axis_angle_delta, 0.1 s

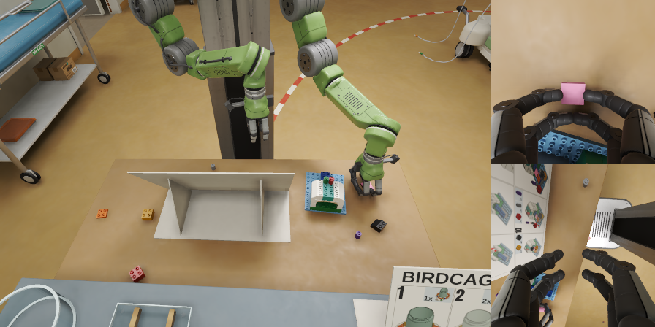R 298 28 175, 0 0 -100, -100 -7 0, 28, tips 18 -22 147, 18 22 146, -18 22 147, -18 -22 147. L 432 359 -1, 0 0 -100, 100 9 0, 26, tips 19 20 131, 18 -21 130, -18 -6 130, -18 6 130. Base. Camera 1014 -28 802, -68 1 -73, 9 99 -7

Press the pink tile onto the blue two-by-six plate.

right position: 0.0 0.0 0.0; rotation: 0.66 -0.75 -0.04 0.1; gripper: 2.8; thumb: 0.0 0.0 0.0; index: 0.0 0.1 0.0; middle: 0.0 0.0 0.0; ring: 0.0 0.0 0.0
left position: 0.0 0.0 0.1; rotation: -0.90 0.17 0.40 0.1; gripper: 1.1; thumb: 0.0 -0.4 -0.1; index: 0.0 0.6 -0.2; middle: 0.0 0.4 -0.2; ring: 0.0 -0.4 -0.2
base: 0.0 0.0 0.0
